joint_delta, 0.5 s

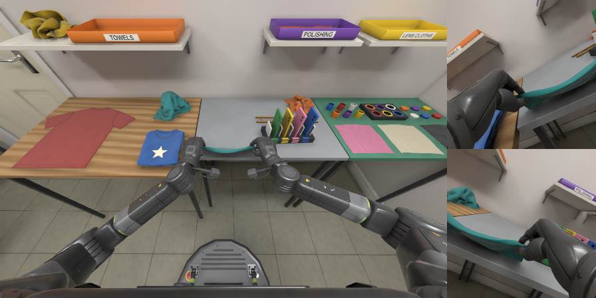R joints 37 47 -65 116 -26 -49 95, 520 -125 66, 61 28 -74, 77 0 63, 0, tips 16 38 125, 17 53 126, 6 45 62, -10 43 56, -22 42 51. L joints 23 28 -47 116 -27 -56 67, 520 87 66, 63 -14 -77, -78 0 -63, 0, tips 16 -38 125, 18 -52 126, 7 -44 64, -10 -40 58, -21 -40 52. Torso joints 261. Base. Head 0 47. Camera 103 -1 565, 63 0 -78, 0 -100 0

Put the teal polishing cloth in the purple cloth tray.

R662515509577794378356500t500515495i502485494m500500500r500500500l501499501 L641491528567722315385501t501484494i501515494m500499498r499498499l500498498 B500500500
